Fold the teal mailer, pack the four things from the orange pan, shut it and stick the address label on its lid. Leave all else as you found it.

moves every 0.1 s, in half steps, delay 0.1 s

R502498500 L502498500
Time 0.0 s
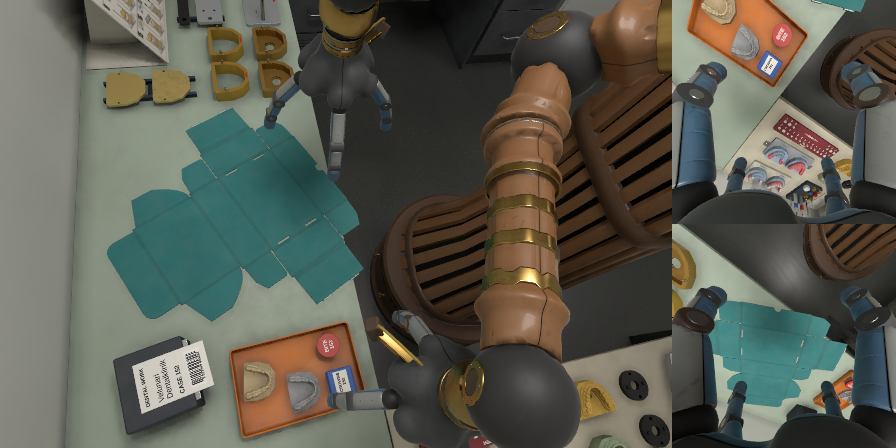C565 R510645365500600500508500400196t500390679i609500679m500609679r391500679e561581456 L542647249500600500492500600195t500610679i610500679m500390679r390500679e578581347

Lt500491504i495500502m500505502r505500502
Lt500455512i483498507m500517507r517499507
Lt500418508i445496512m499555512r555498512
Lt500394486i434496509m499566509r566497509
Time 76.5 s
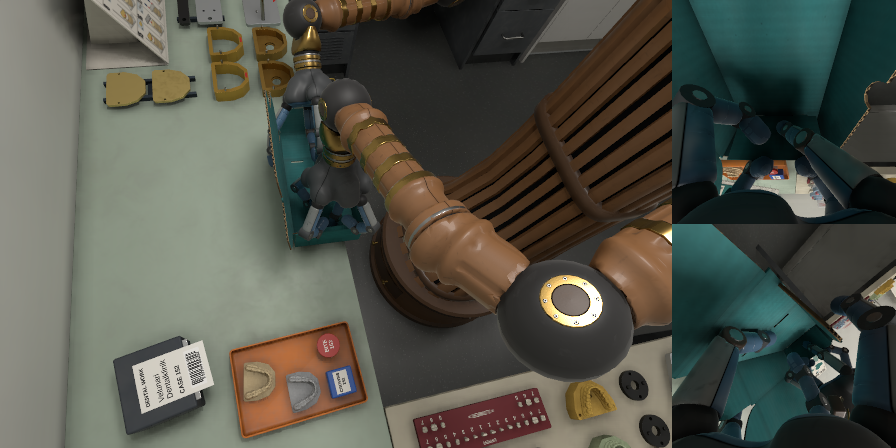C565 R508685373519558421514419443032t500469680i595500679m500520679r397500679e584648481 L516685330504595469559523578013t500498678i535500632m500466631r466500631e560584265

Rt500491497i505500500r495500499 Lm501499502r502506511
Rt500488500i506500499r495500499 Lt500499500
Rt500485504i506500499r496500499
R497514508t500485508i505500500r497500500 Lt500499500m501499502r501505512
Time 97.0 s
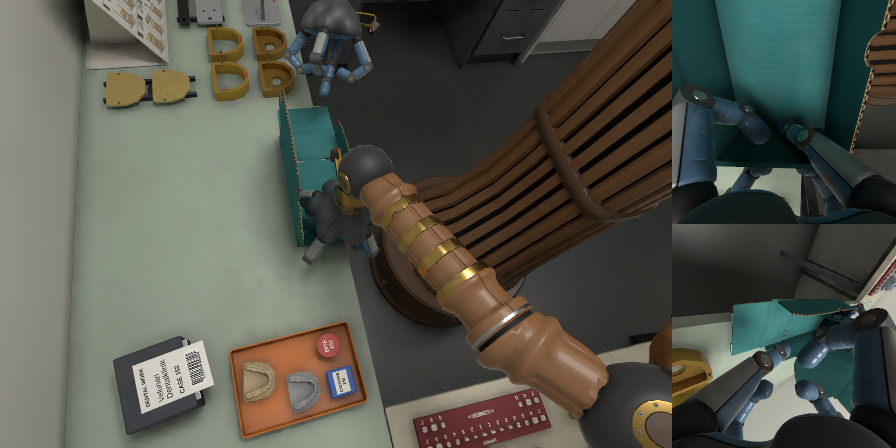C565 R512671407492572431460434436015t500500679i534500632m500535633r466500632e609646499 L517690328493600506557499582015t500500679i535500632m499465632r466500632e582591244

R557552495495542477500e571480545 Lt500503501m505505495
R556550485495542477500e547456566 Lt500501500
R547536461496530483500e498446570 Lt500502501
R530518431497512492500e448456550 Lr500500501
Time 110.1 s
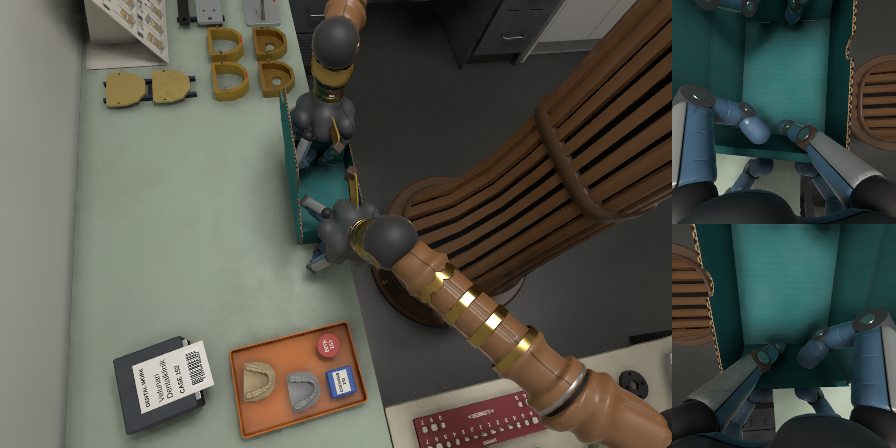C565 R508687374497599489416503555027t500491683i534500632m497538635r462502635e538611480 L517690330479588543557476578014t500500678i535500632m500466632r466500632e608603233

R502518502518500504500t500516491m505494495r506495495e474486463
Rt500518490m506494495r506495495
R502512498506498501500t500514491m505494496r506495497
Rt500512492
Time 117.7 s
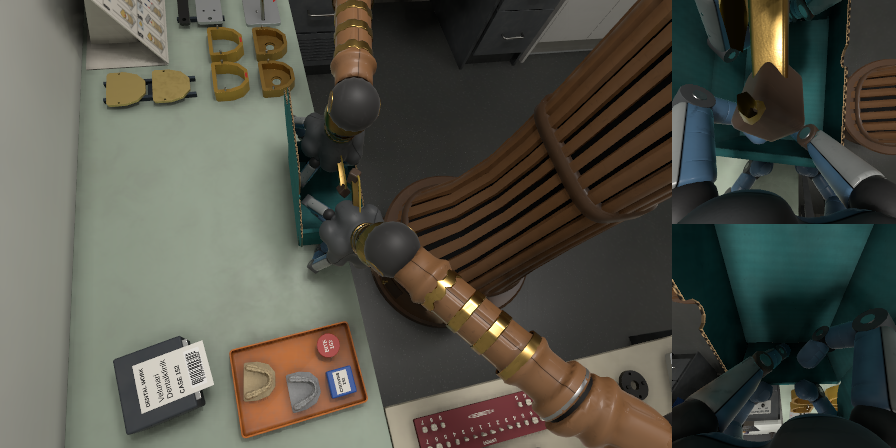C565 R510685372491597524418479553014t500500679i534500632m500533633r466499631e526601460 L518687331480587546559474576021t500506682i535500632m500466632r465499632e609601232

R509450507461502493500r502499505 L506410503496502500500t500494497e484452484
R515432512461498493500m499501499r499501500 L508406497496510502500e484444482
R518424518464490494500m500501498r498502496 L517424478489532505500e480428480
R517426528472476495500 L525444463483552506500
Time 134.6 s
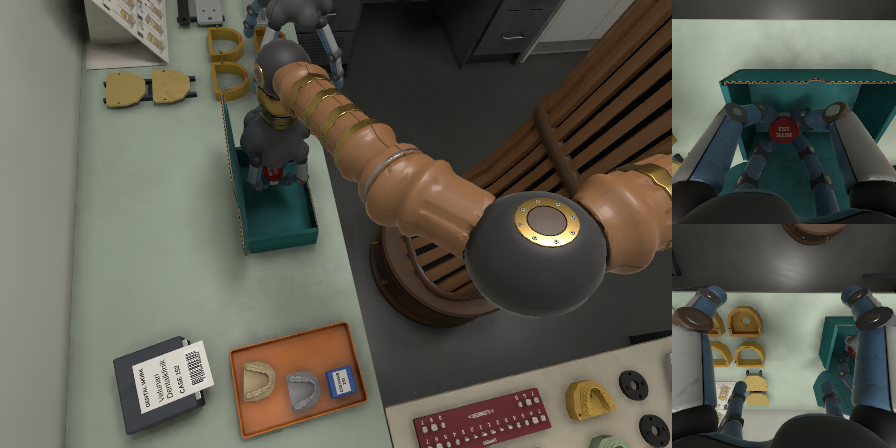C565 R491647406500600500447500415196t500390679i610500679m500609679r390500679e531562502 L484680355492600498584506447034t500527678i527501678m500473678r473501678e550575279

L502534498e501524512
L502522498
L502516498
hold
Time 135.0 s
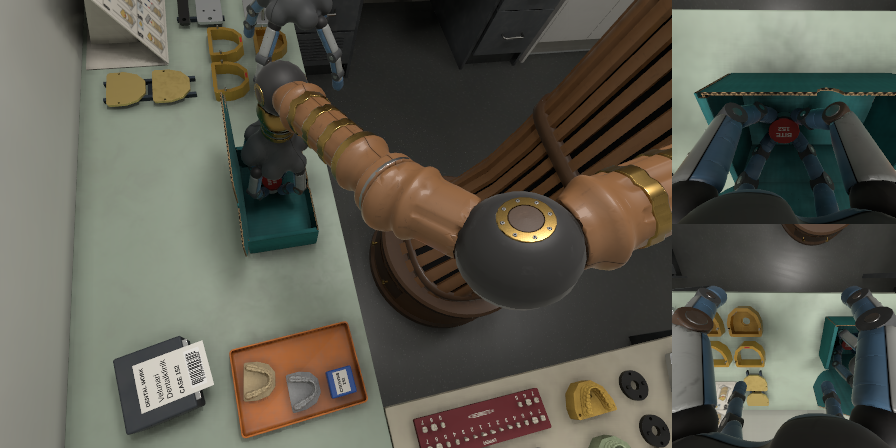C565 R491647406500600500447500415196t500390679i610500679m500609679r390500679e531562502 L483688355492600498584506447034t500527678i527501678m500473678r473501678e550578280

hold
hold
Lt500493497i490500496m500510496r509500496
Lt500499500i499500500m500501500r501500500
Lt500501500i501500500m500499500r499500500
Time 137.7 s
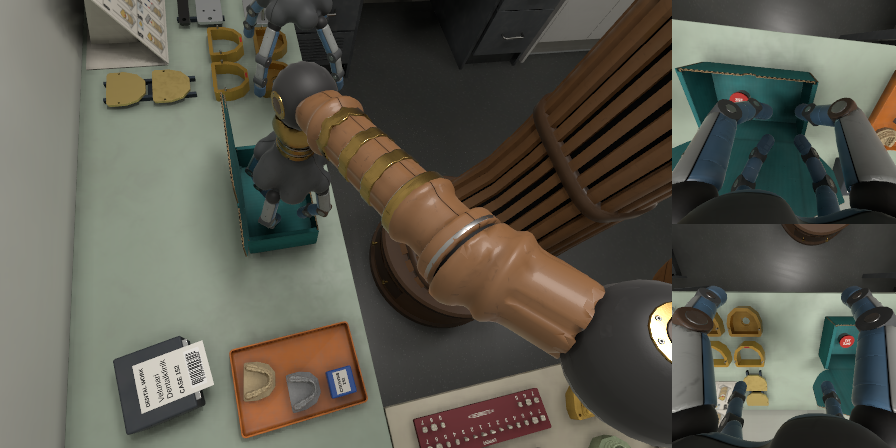C565 R491647406500600500447500415196t500390679i610500679m500609679r390500679e531562502 L494664326493600498590506456051t500535679i536500679m500465678r464500679e565562252

L532498401500488498500e553494440
L532500399500488498500e555496444
L534502399500486496500e559502447
L536502400500484496500e558500451
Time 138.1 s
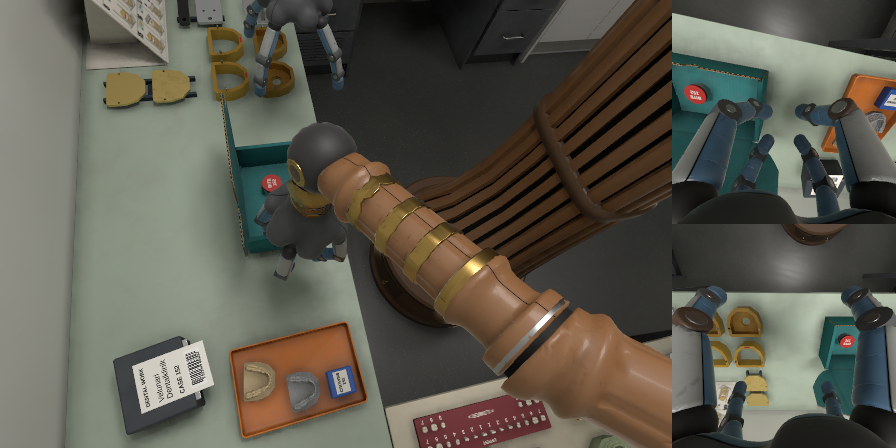C565 R491647406500600500447500415196t500390679i610500679m500609679r390500679e531562502 L501664304494600498594505465051t500535679i536500679m500465678r464500679e578561238

L538504402500482496500e560498453
L540506402502480498500e562502457
L542506404502476498500e563500459
L544508404500474496500e556502466
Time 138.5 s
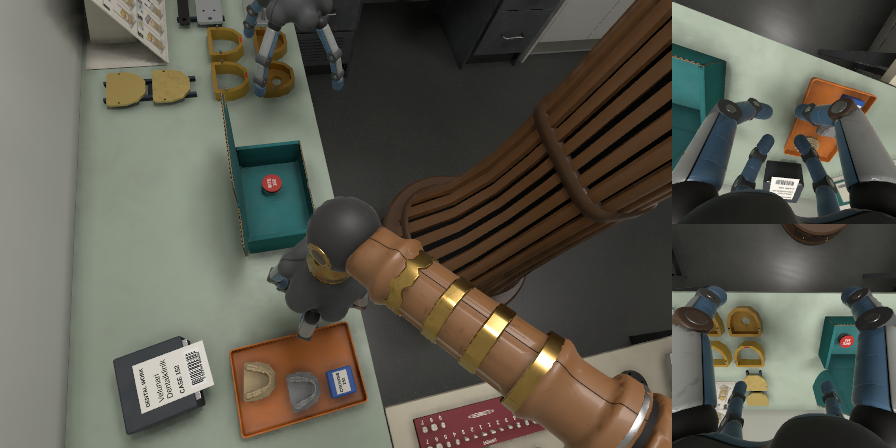C565 R491647406500600500447500415196t500390679i610500679m500609679r390500679e531562502 L509665282496600499598504480051t500535679i536500679m500465678r464500679e594560227

L544510404500476496500e558504469
L539508406500476496500e560504471
L538506414500478496500e551506478
L535506426500480496500e542504483
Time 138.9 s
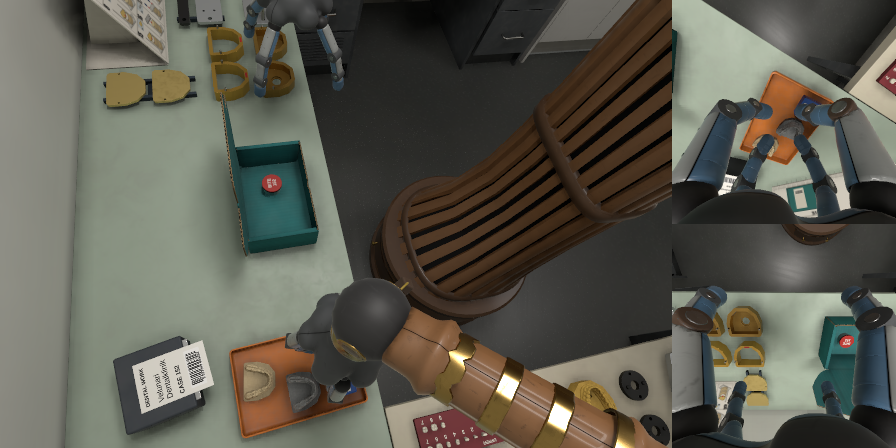C565 R491647406500600500447500415196t500390679i610500679m500609679r390500679e531562502 L518668262499600500600501499051t500535679i536500679m500465678r464500679e608561220

L524504449500486498500e527502489
L514502469500492500500e513502495
L508498487500496500500
hold
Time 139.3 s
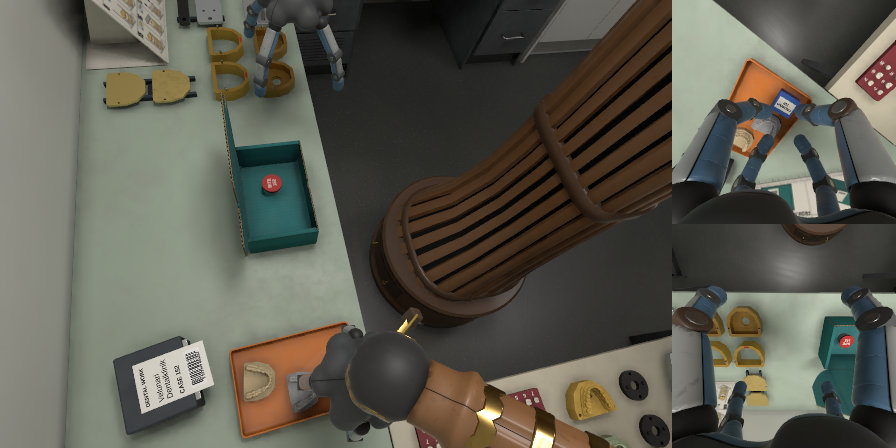C565 R491647406500600500447500415196t500390679i610500679m500609679r390500679e531562502 L522668253500600501600500506051t500535679i536500679m500465678r464500679e614560218

hold
hold
hold
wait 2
L500498504
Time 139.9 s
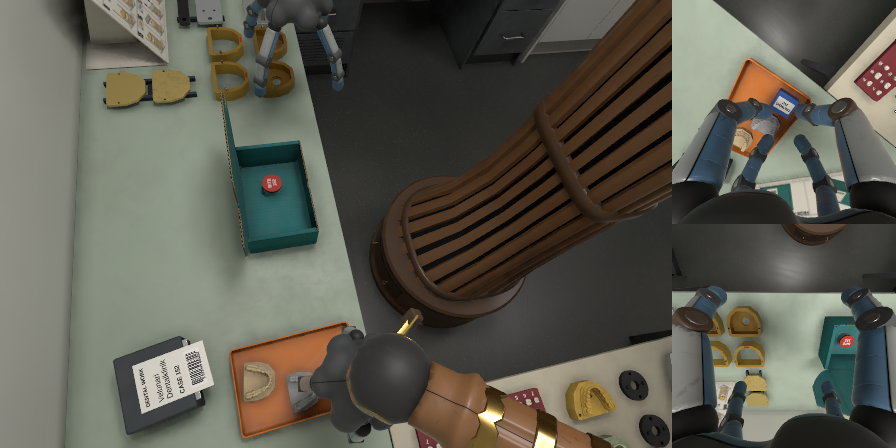C565 R491647406500600500447500415196t500390679i610500679m500609679r390500679e531562502 L522668253500600500600500506051t500535679i536500679m500465678r464500679e614560218

hold
hold
hold
L504514500
L504532500500498500500
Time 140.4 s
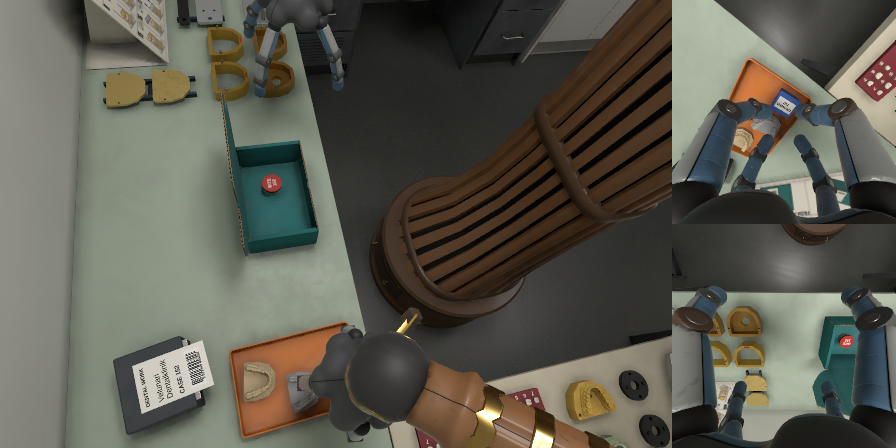C565 R491647406500600500447500415196t500390679i610500679m500609679r390500679e531562502 L522669254500600500600500506051t500535679i536500679m500465678r464500679e613561218

L504550500
L506560499498498500500e485536510
L504556500e485532510
L502540504e485526510
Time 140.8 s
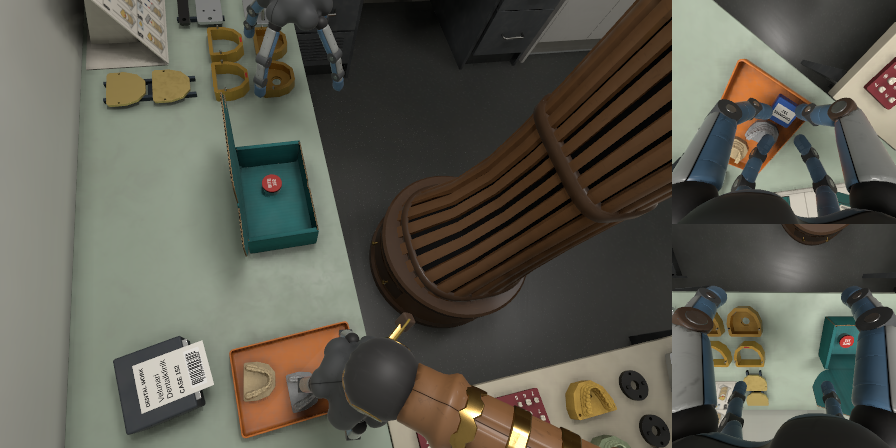C565 R491647406500600500447500415196t500390679i610500679m500609679r390500679e531562502 L522682253500600500600500508051t500535679i536500679m500465678r464500679e612569219

L497522510
L492508517
L489502521
L490502519
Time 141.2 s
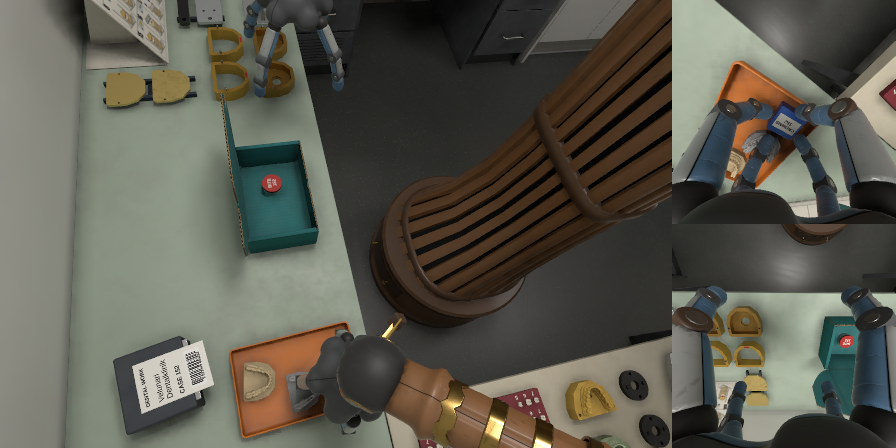C565 R491647406500600500447500415196t500390679i610500679m500609679r390500679e531562502 L521685256500600500600500508051t500535679i536500679m500465678r464500679e609571221

L490506517
L492508517
L494512513
L497510508
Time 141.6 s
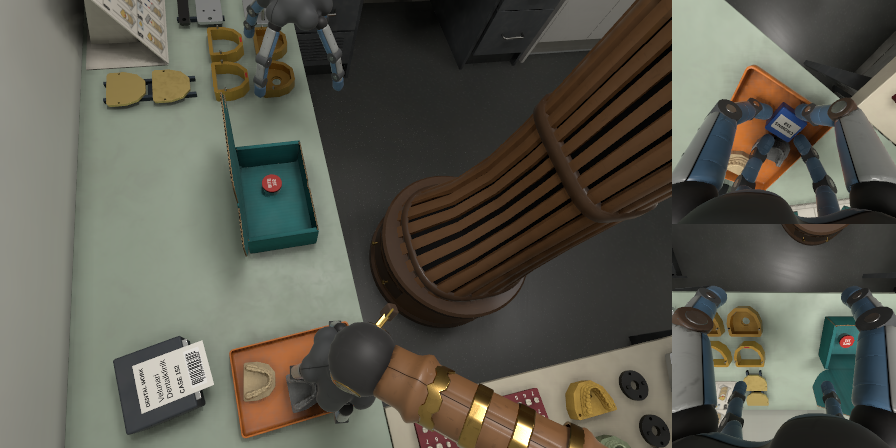C565 R491647406500600500447500415196t500390679i610500679m500609679r390500679e531562502 L519687259500600500600500508051t500535679i536500679m500465678r464500679e606573223

L500504504
L502500502m500499501
hold
hold
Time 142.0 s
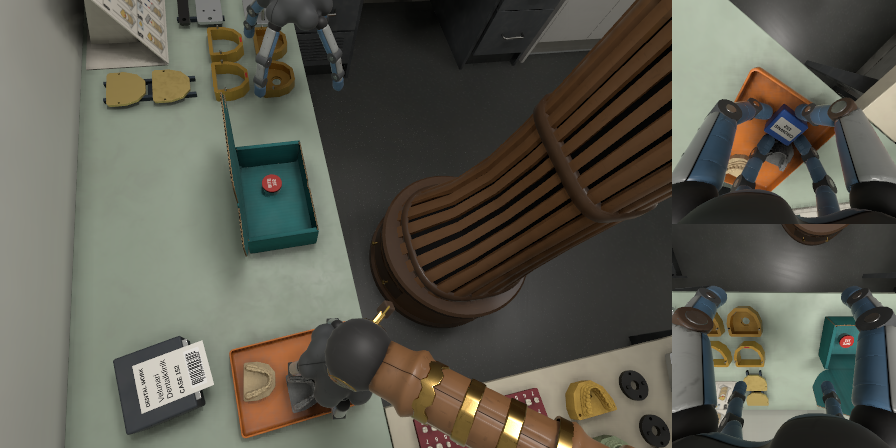C565 R491647406500600500447500415196t500390679i610500679m500609679r390500679e531562502 L518688260500600500600500508051t500535679i536500679m500465678r464500679e606574223

Lt500497500i496500500m500501501r503500500
Lt500491500i491500500m500507501r508500500
Lt500487500i487500500m500512500r512500500
Lt500495499i493500499m500507499r506500499
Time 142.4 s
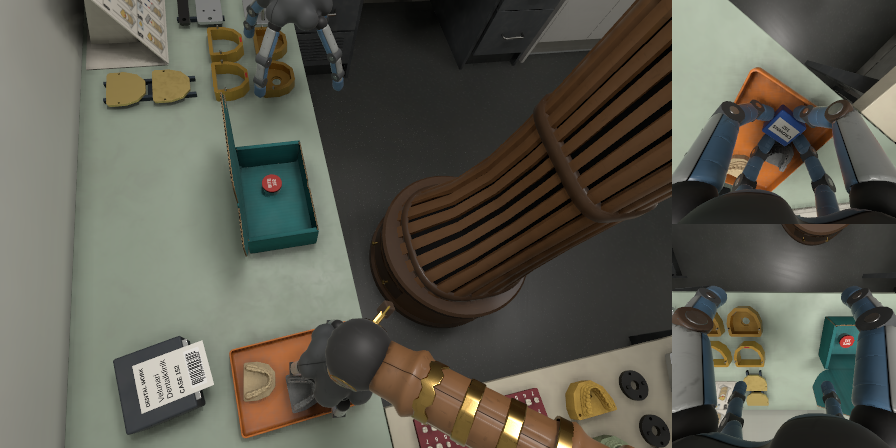C565 R491647406500600500447500415196t500390679i610500679m500609679r390500679e531562502 L518688260500600500600500508044t500531681i531499681m500467681r467499680e606574223

Lt500494495i491501494m500510494r508501495
Lt500489493i483501490m500518490r516501491
L502498500t500485492i478500488m500522488r521500489
L502482500i479500489
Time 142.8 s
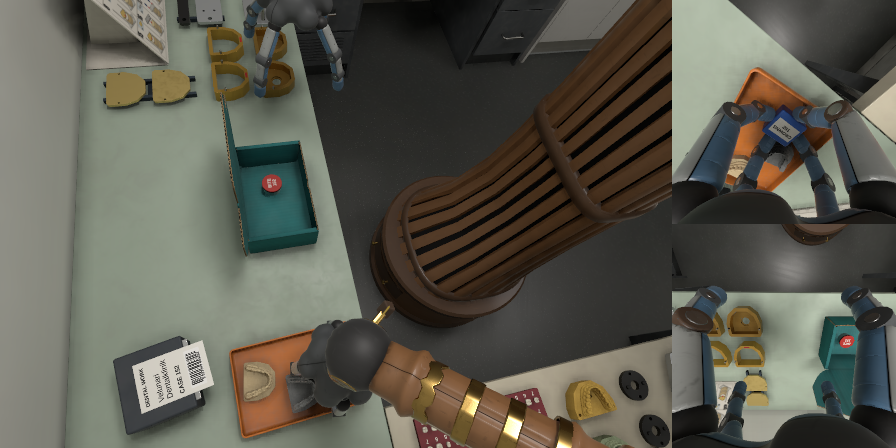C565 R491647406500600500447500415196t500390679i610500679m500609679r390500679e531562502 L518689260500600500600500508042t500531679i530500679m500469679r468500679e606574223

L502464502
L502448502e497470496
L502436502e495462495
L497422512500502500500e495456495
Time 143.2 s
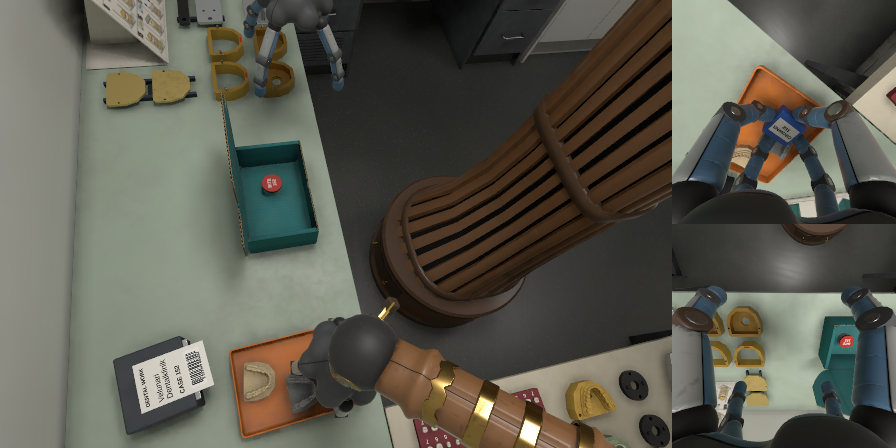C565 R491647406500600500447500415196t500390679i610500679m500609679r390500679e531562502 L518678260500600499600500508042t500531679i530500679m500469679r468500679e607567221

L491416527500508500500e486456500
L479436558500520502500e462468514
L468464585498530502500e440488527
L464486596498534502500e429500536
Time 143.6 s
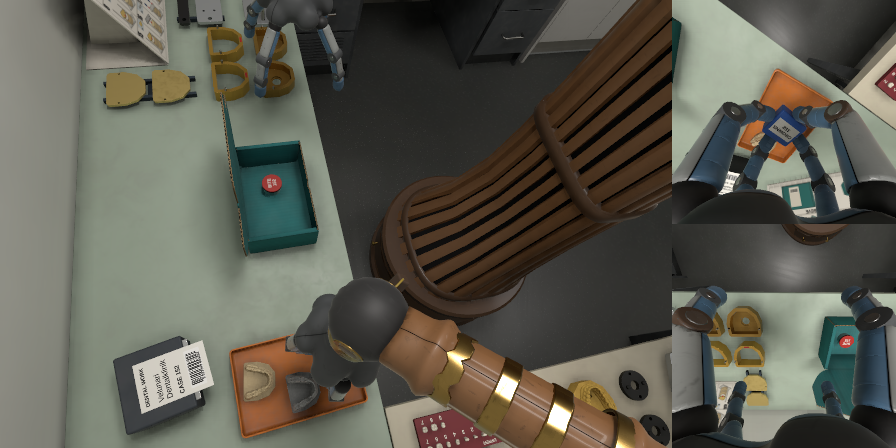C565 R491647406500600500447500415196t500390679i610500679m500609679r390500679e531562502 L513665271498600499600502494042t500531679i530500679m500469679r468500679e601560223

L464494598498534504500e429504540
L464496598498532504500e428504544
L466496599498530504500e428504548
L466498597500526504500e432506550
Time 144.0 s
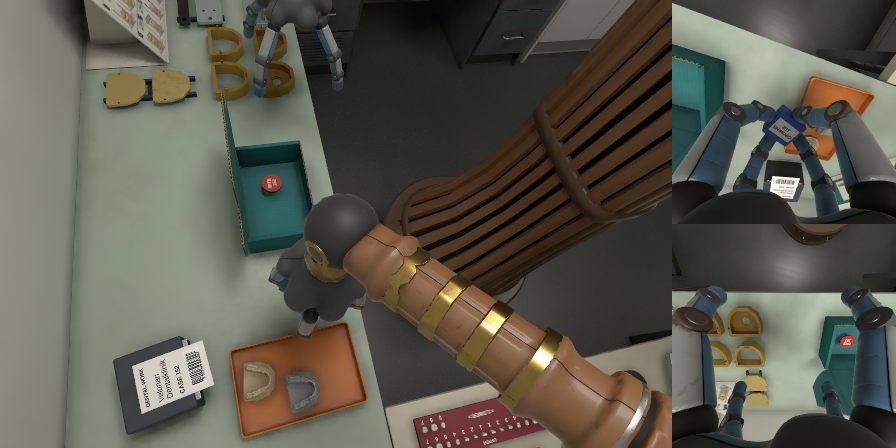C565 R491647406500600500447500415196t500390679i610500679m500609679r390500679e531562502 L504664296495600498594504467042t500531679i530500679m500469679r468500679e585560232

L466500597500522504500
L468500599500518504500
L470504599500516502500e434516565
L468504597500514502500e433510571
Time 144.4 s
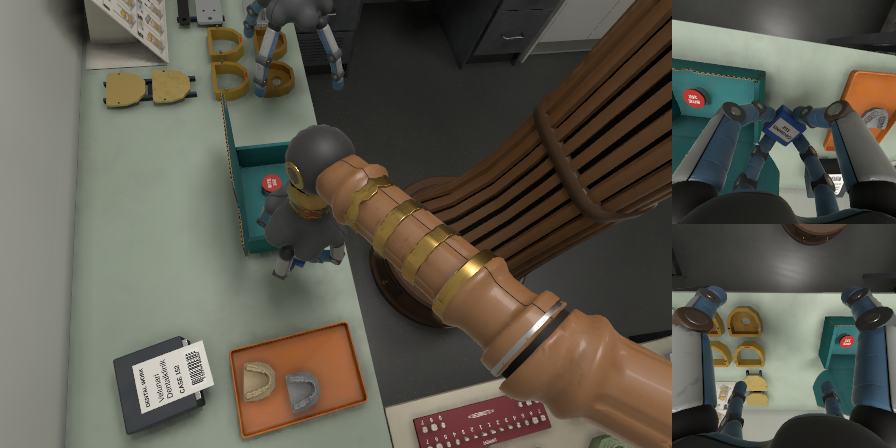C565 R491647406500600500447500415196t500390679i610500679m500609679r390500679e531562502 L497665315494600498589505455042t500531679i530500679m500469679r468500679e571562245

L468502597500512504500e437512573
L473502589500510504500e448516566
L477502578500508502500e456516561
L485500555500506502500e468510547
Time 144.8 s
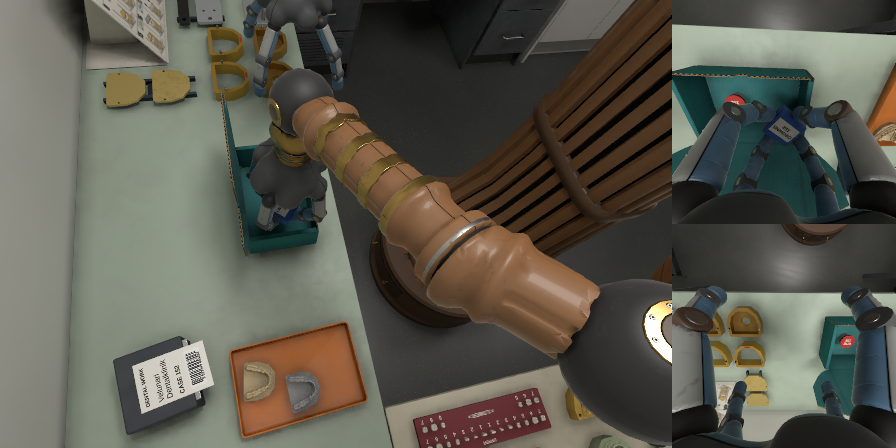C565 R491647406500600500447500415196t500390679i610500679m500609679r390500679e531562502 L490666334493600497586505448042t500531679i530500679m500469679r468500679e559564259

L492500531502504502500e480506530
L499500512502502502500e495506509
hold
hold
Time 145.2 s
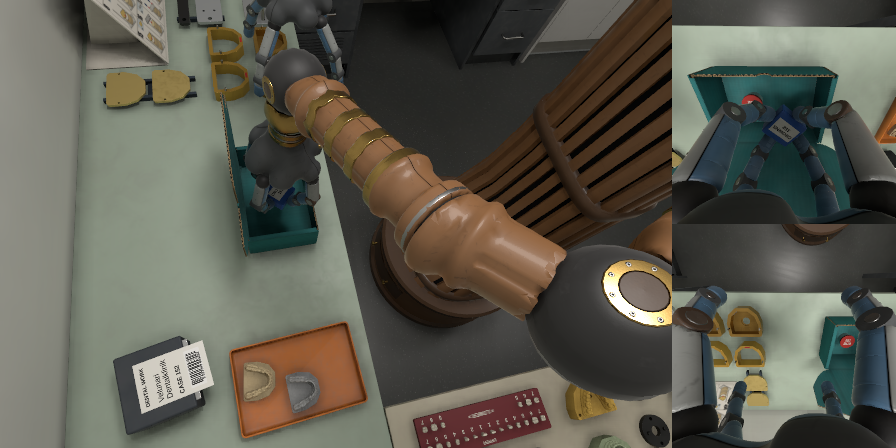C565 R491647406500600500447500415196t500390679i610500679m500609679r390500679e531562502 L489666339492600498584506447042t500531679i530500679m500469679r468500679e557564262

hold
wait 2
L502498498
L502498496
hold
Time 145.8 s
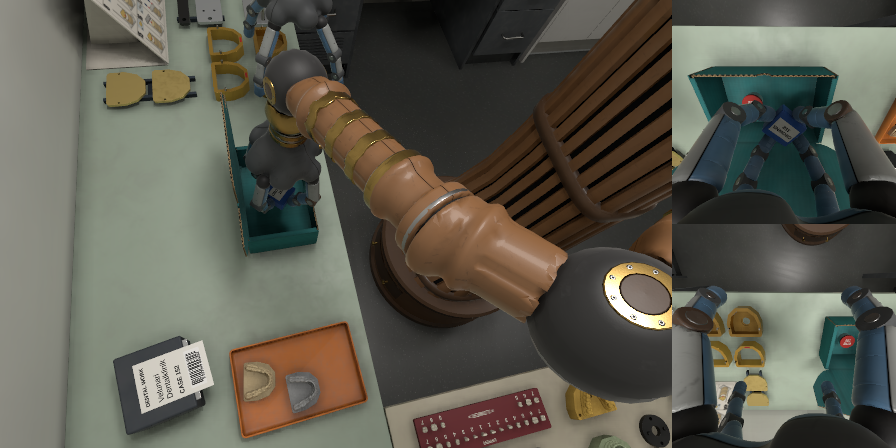C565 R491647406500600500447500415196t500390679i610500679m500609679r390500679e531562502 L489666339492600498584506447042t500531679i530500679m500469679r468500679e557564262

hold
hold
L502512498
L500528498
L498546498
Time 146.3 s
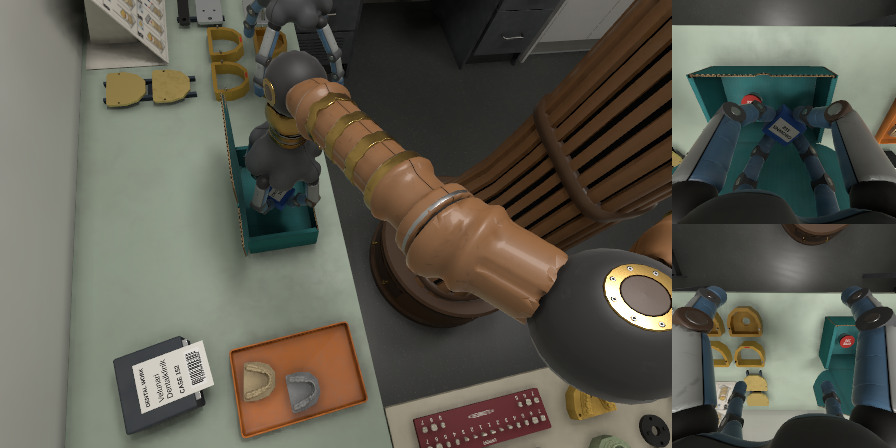C565 R491647406500600500447500415196t500390679i610500679m500609679r390500679e531562502 L489668338492600498584506447042t500531679i530500679m500469679r468500679e557567262

L496556498e494534519
L498562498
L498556498
L500546498
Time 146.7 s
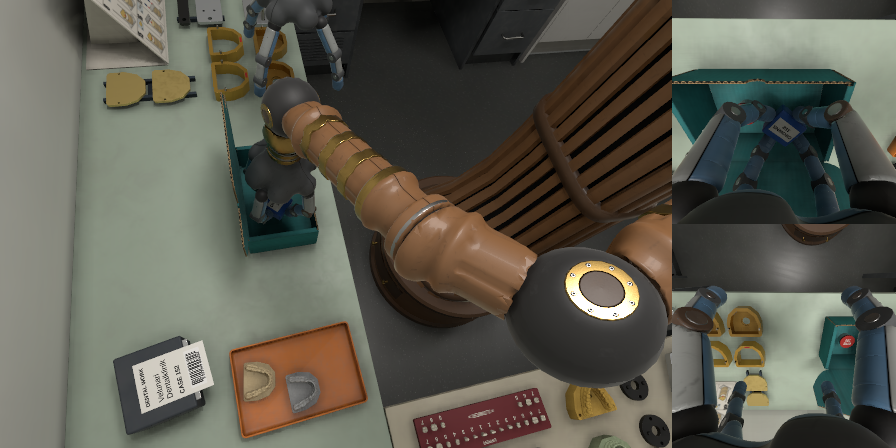C565 R491647406500600500447500415196t500390679i610500679m500609679r390500679e531562502 L488681338492600498585506447042t500531679i530500679m500469679r468500679e557574265

L500534498
L502526498
L502516498e497508510
L502506498i480499490m500520490r520501490
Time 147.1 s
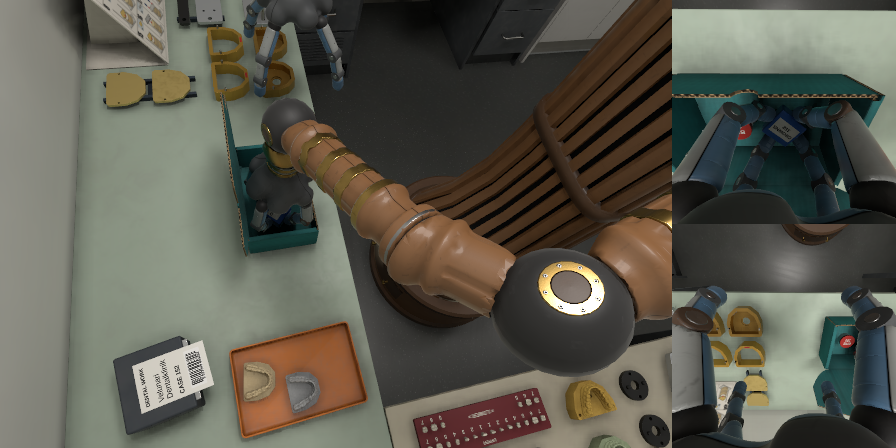C565 R491647406500600500447500415196t500390679i610500679m500609679r390500679e531562502 L487689338492600498584506447042t500530679i530500679m500469679r468500679e557578267

hold
L504502500
hold
Lt500489495i485500493m500516492r516501492
Lt500496499i495500498m500506498r506500498
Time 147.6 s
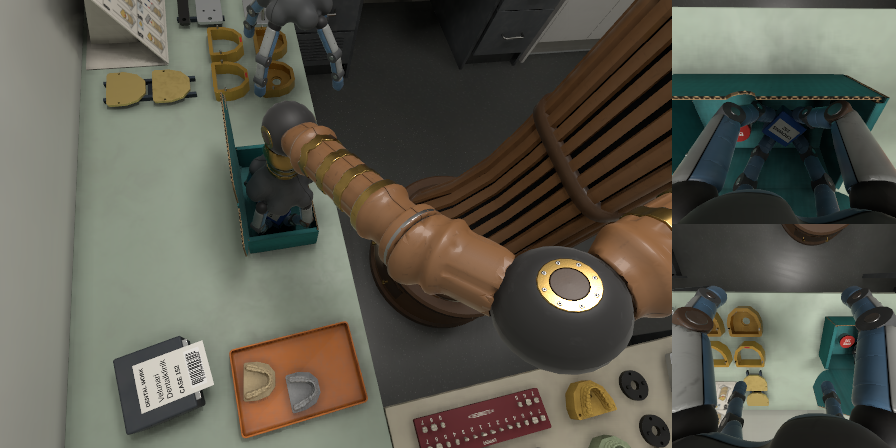C565 R491647406500600500447500415196t500390679i610500679m500609679r390500679e531562502 L487689338492600498584506447042t500530679i530499679m500468679r468500679e557578267

Lt500501500i501500500m500499500r499500500
Lt500501500i501500500m500499500r499500500
Lt500502500i502500500m500499500r499500500
Lt500502500i502500500m500499500r499500500
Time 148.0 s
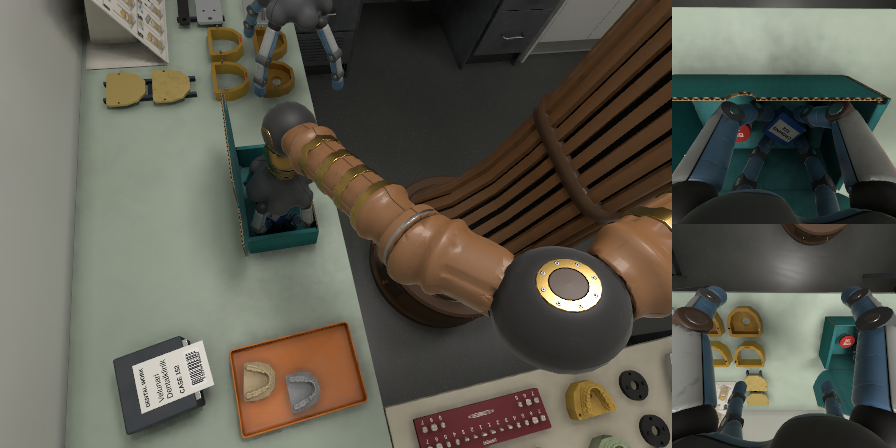C565 R491647406500600500447500415196t500390679i610500679m500609679r390500679e531562502 L487689338492600498584506447047t500532679i532499679m499466680r466499679e557578267

Lt500506500i506500500m500495500r495500500
L502498498t500507500i507501500m500494499r494501499
Lr496501499
hold
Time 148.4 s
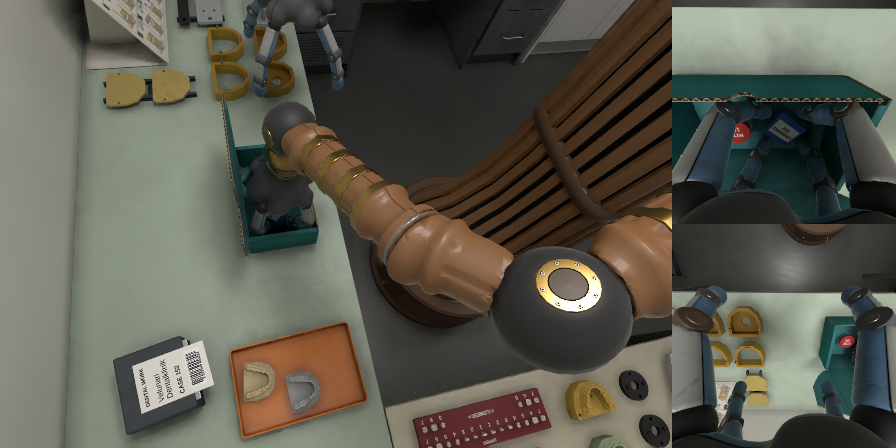C565 R491647406500600500447500415196t500390679i610500679m500609679r390500679e531562502 L487689338492600498584506447059t500539679i538500679m499461679r461500679e557578267

hold
Lm501500500
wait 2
L502482500
L504462500
L504440498
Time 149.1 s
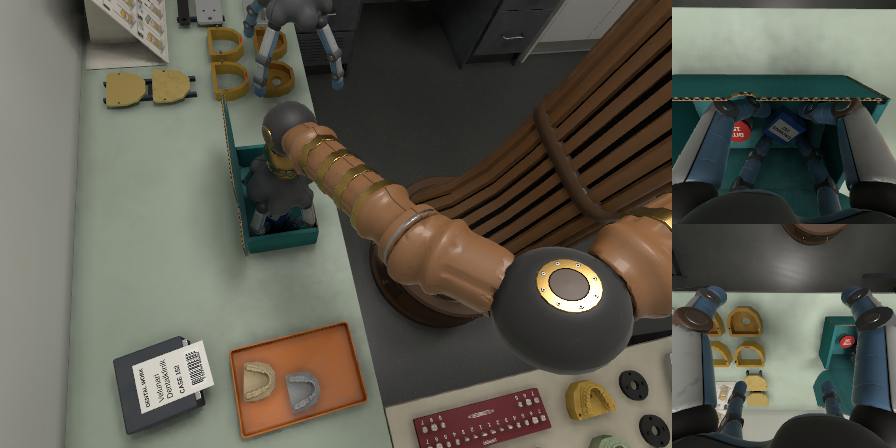C565 R491647406500600500447500415196t500390679i610500679m500609679r390500679e531562502 L487687338491600498584506447060t500540679i539500679m500460679r460500678e557576266

L504424497e497458488
L511414495e498450486
L516414488500498498500e507452477
L523440456500490498500e521468462
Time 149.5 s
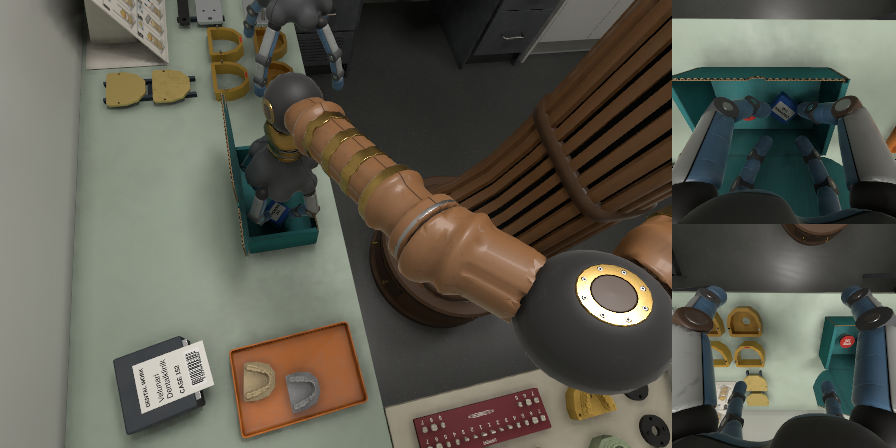C565 R491647406500600500447500415196t500390679i610500679m500609679r390500679e531562502 L489670338491600498584507447060t500540679i539500679m500460679r460500678e558565261

L532472419500482498500e541484440
L536492404502480496500e550496435
L534496401502480496500e554498438
L532500401502480496500e553500444
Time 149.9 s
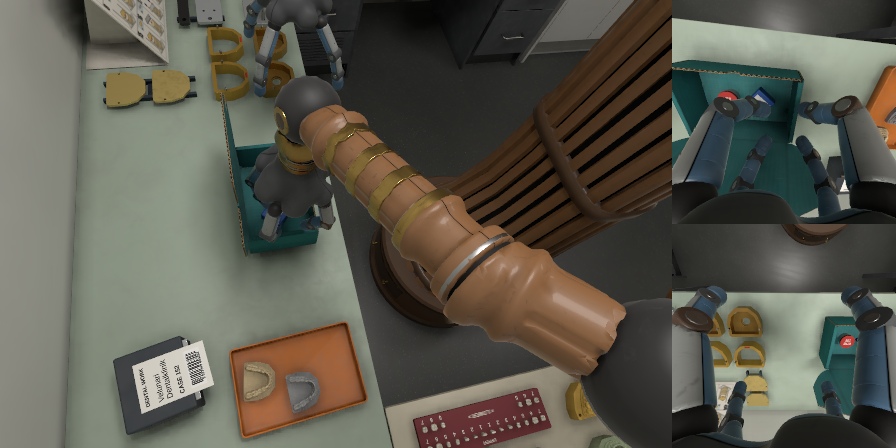C565 R491647406500600500447500415196t500390679i610500679m500609679r390500679e531562502 L496664318493600498591506460060t500540679i539500679m500460679r460500678e569562246

L530500403500478498500e555498446
L526502402500476498500e552502454
L522502402500476496500e551502458
L518504399502474496500e549506463
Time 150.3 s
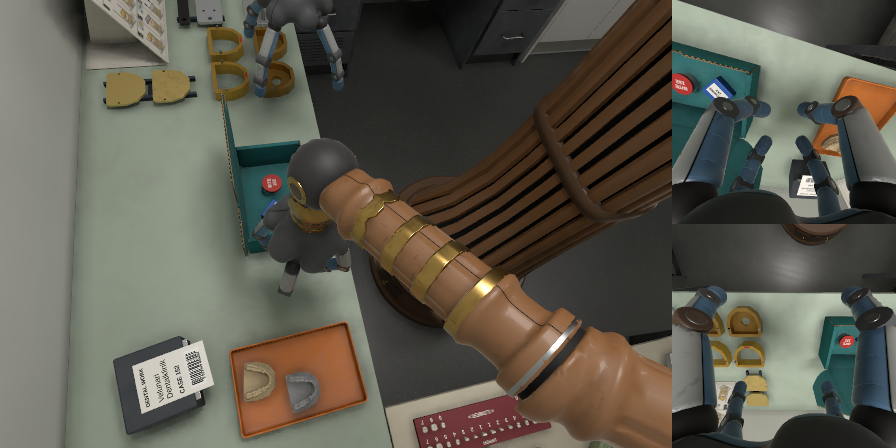C565 R491647406500600500447500415196t500390679i610500679m500609679r390500679e531562502 L501664299495600498597505475060t500540679i539500679m500460679r460500678e582561235

L514506399502470496500e546506467
L510508398500468498500e539508474
L506508400500468498500e533508480
L506506400500468496500e528504483
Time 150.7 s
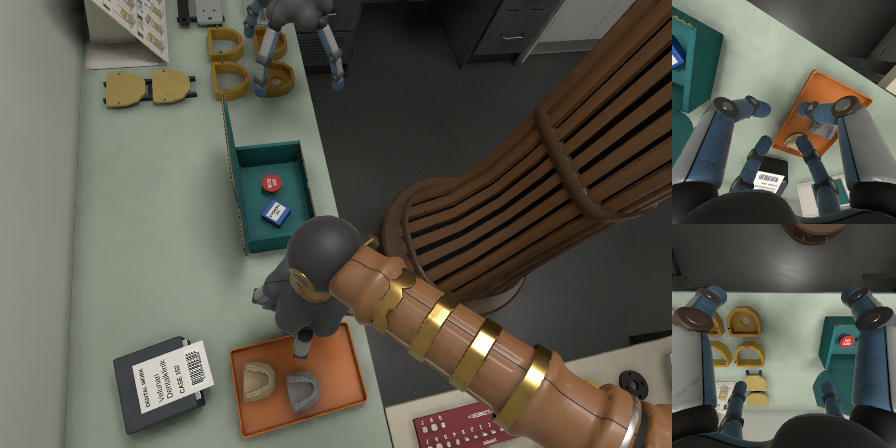C565 R491647406500600500447500415196t500390679i610500679m500609679r390500679e531562502 L503666276497600499600503497060t500540679i539500679m500460679r460500678e593562227

L506506402500470496500e528508485
L505506410500472498500e524510489
L505506422500474498500e519512492
L504502446500482500500e506506497
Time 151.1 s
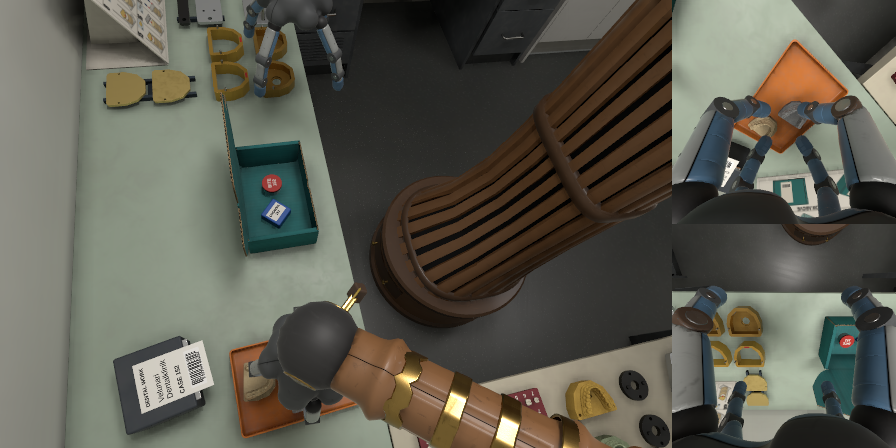C565 R491647406500600500447500415196t500390679i610500679m500609679r390500679e531562502 L504668255500600500598500520060t500540679i539500679m500460679r460500678e600564224

L504500470500490500500
L501500488
hold
hold
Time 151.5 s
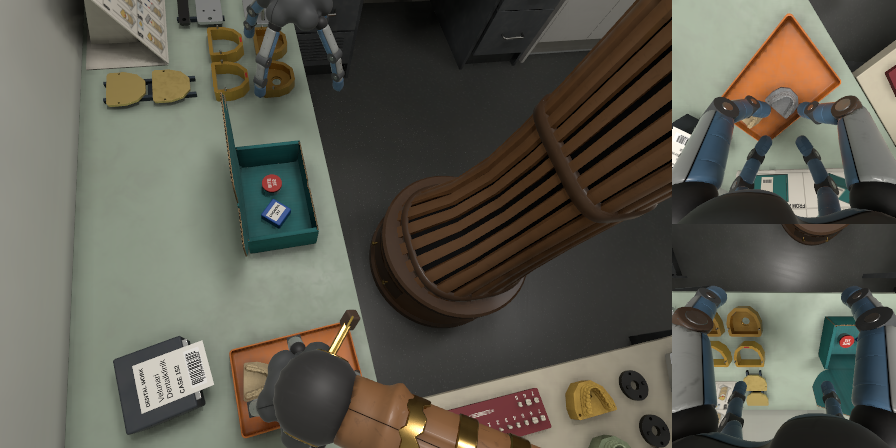C565 R491647406500600500447500415196t500390679i610500679m500609679r390500679e531562502 L505669249500600500596500527060t500540679i539500679m500460679r460500678e601564223

hold
hold
hold
L502496504
hold
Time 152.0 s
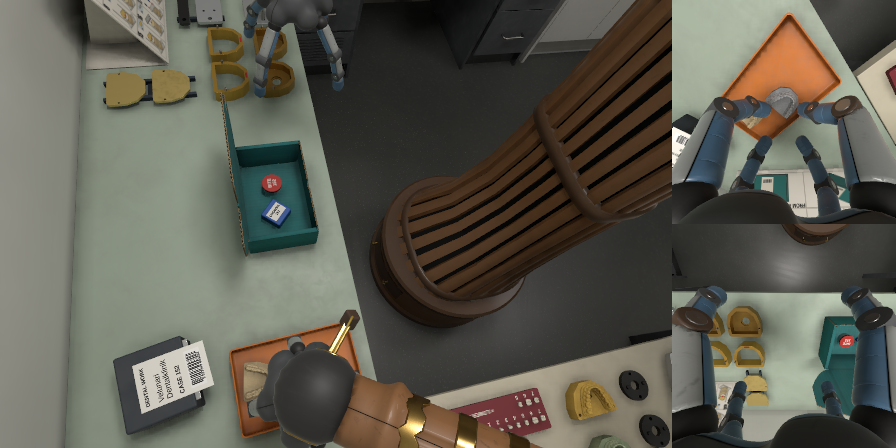C565 R491647406500600500447500415196t500390679i610500679m500609679r390500679e531562502 L504669249500600500596500527060t500540679i539500679m500460679r460500678e601564223

hold
L502498502
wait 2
L513508506503500490500t500504500i504500500m500496500r496500500
L525520507507498479500
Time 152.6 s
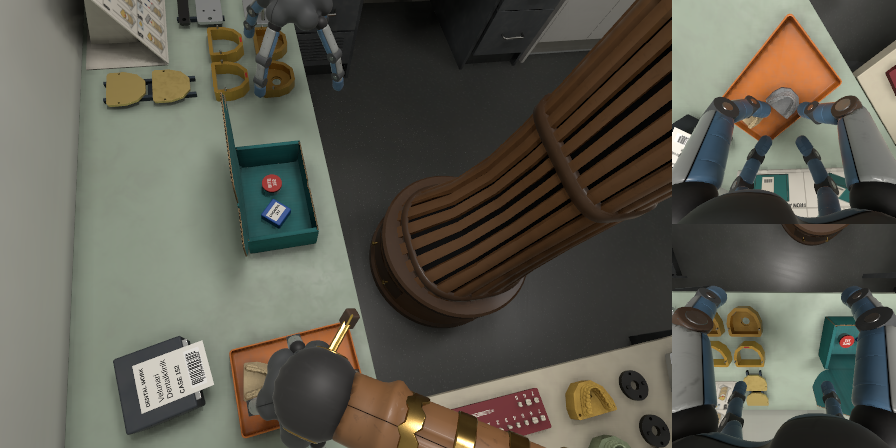C565 R491647406500600500447500415196t500390679i610500679m500609679r390500679e531562502 L506669250503600501596497527062t500541679i540500679m500459679r459500678e600565224

L535532508508498467500
L541540511511498461500
L531542512508498471500i501500500
L519538508504500484500e464526528
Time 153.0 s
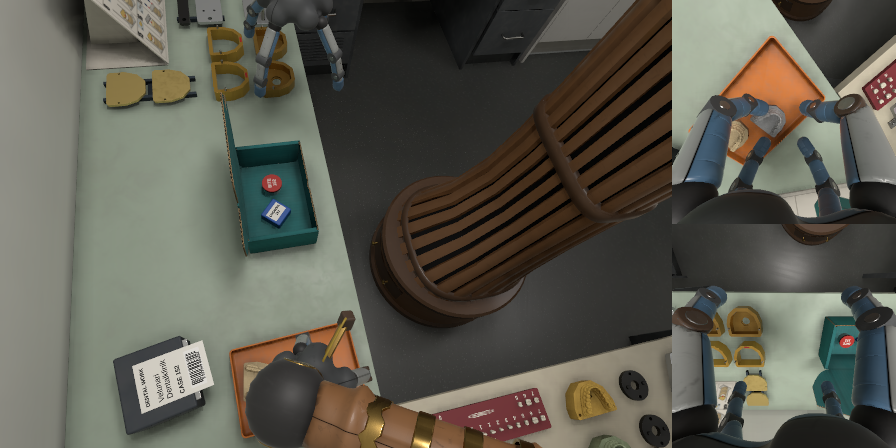C565 R491647406500600500447500415196t500390679i610500679m500609679r390500679e531562502 L513677252525596508593474527068t500544679i543500679m500456679r456500678e592572230

L513528508e478518517
L511518509
L512508516500500500500
L514500518
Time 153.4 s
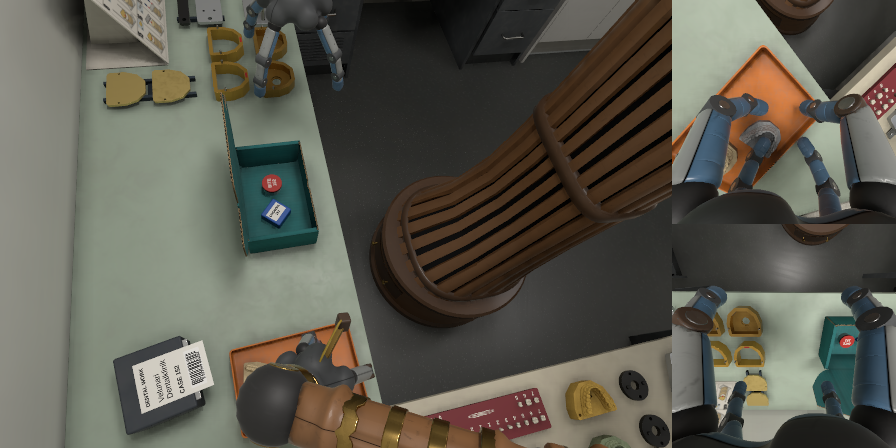C565 R491647406500600500447500415196t500390679i610500679m500609679r390500679e531562502 L516683254529595509591469527068t500544679i544500679m500456679r456500678e591574231

L516498520
L516498522
L514494520
L510486513
